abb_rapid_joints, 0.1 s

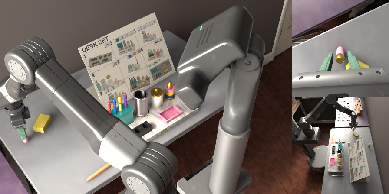R joints -20 65 63 0 52 -52, 671 148 850, 0 -1 -100, 95 -31 0, 40. Torso joints 528. Base. Camera -417 381 1926, 59 -45 -67, -62 -78 -2
MoveAbsJ [-19.6,65.0,62.8,-0.4,52.0,-52.0], vmax, fine, tool0;
g_MoveTo 40.4;
Set_torso [527.7];
Set_base [0.0,0.0,0.0];

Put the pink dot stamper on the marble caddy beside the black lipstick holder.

MoveAbsJ [-19.7,65.6,62.7,-0.4,51.6,-51.9], vmax, fine, tool0;
g_MoveTo 0.3;
Set_base [0.1,-0.1,0.0];
